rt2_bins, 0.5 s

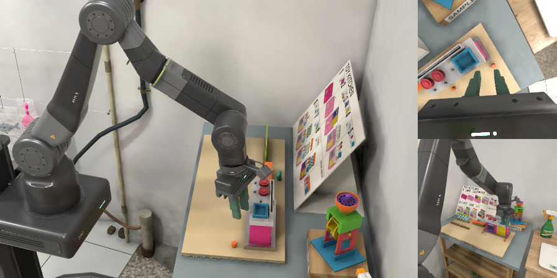R 571 -3 133, 15 -1 -99, -29 -96 -4, 26. Base. Camera 803 -1018 1090, -24 78 -58, 95 30 0

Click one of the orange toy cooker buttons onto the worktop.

0 120 120 119 121 121 201 195 128 128 128
